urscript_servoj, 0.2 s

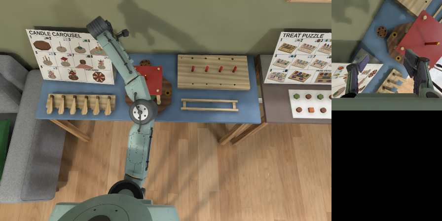R joints 16 118 -93 51 98 -105 -91, 874 73 263, 15 -21 -97, -83 -56 0, 88. Torso joints 572. Base. Camera 251 -148 1236, 33 1 -94, 3 -100 0
servoj([0.2845, 2.0508, -1.6228, 0.8887, 1.7114, -1.8318, -1.5891])
rq_move(67)
set_torso([0.572])
set_base([0.000, 0.000, 0.0000])

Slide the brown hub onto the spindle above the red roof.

servoj([0.2847, 2.0500, -1.6224, 0.8867, 1.7119, -1.8317, -1.5915])
set_base([0.000, -0.002, 0.0000])
